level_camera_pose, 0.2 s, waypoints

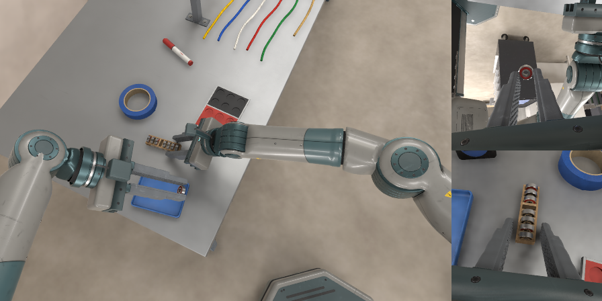R -158 831 328, -67 71 22, 32 0 95, 42. L -103 622 152, 76 64 -4, 6 0 100, 21. Camera 851, -1 93 36, 100 1 0
R460708332433571522532500595042 L474655288576564496506500600021

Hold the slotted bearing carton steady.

R460708332433571522532500595022 L474655288576564496506500600018
